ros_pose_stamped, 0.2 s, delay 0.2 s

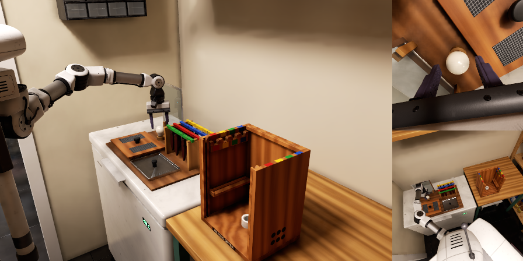R 903 -39 936, -1 -2 -100, -67 75 -1, 62. Base. Camera -208 -1011 1504, 77 52 -38, 55 -83 -3
pose: {position: {x: 0.9025, y: -0.0386, z: 0.9364}, orientation: {x: 0.356, y: -0.934, z: 0.007, w: 0.007}}
gripper: {position: 0.0616}
base: {forward: 0.0000, left: 0.0000, turn_left: 0.000}

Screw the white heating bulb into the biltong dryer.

pose: {position: {x: 0.9050, y: -0.0380, z: 0.9117}, orientation: {x: 0.356, y: -0.934, z: 0.008, w: 0.005}}
base: {forward: -0.0001, left: 0.0000, turn_left: 0.000}
